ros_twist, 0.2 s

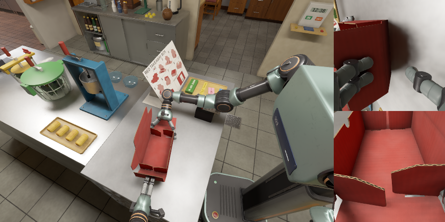R 584 -112 24, -1 87 -50, 100 2 1, 126, tips 0 -77 144, 12 79 143, -12 75 146. L 575 179 67, 9 -80 -59, 10 60 -80, 44, tips 0 31 145, 12 -30 147, -12 -30 146. Base. Camera 451 344 796, 14 -63 -76, -98 -20 -1

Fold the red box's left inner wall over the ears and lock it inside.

right_twist: {linear: {x: 0.000, y: 0.000, z: 0.000}, angular: {x: 0.00, y: 0.00, z: 0.00}}
right_gripper: {position: 0.122}
right_thumb: {thumb_x: 0.000, thumb_y: 0.000, thumb_z: 0.000}
right_index: {index_x: 0.000, index_y: 0.000, index_z: 0.000}
right_middle: {middle_x: 0.000, middle_y: 0.000, middle_z: 0.000}
left_twist: {linear: {x: 0.004, y: -0.178, z: 0.021}, angular: {x: -0.13, y: 0.00, z: 0.01}}
left_gripper: {position: 0.044}
left_thumb: {thumb_x: 0.000, thumb_y: 0.000, thumb_z: 0.000}
left_index: {index_x: 0.000, index_y: 0.000, index_z: 0.000}
left_middle: {middle_x: 0.000, middle_y: 0.000, middle_z: 0.000}
cmd_vel: {linear: {x: 0.000, y: 0.000}, angular: {z: 0.00}}
